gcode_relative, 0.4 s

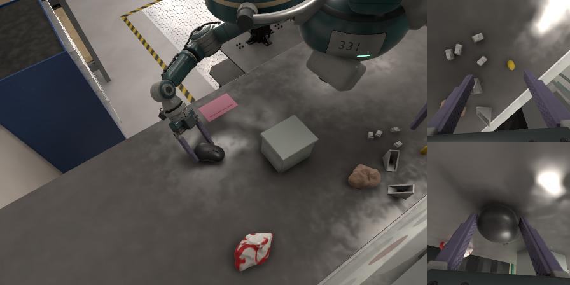R 334 -383 23, 32 49 -81, -89 44 -9, 66. L 215 253 114, 0 0 -100, 0 100 0, 80. Camera 756 -179 781, -51 -19 -84, -21 97 -10

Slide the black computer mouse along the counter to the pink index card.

T1 G91 G1 X-50.8 Y-61.4 Z0.0 A0.4 B0.1 C-6.7 S60.0
